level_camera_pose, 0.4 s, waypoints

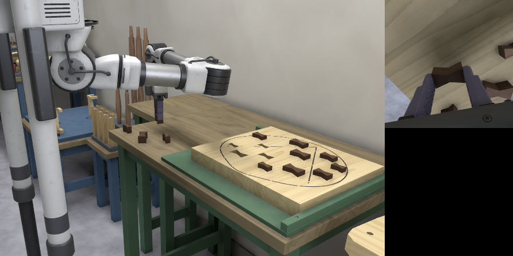R -121 419 1366, 0 100 0, 27 0 -96, 41. Base. Camera 485, 0 33 95, 100 0 0
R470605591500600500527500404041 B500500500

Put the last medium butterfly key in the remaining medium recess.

R484595575500600500534500406031
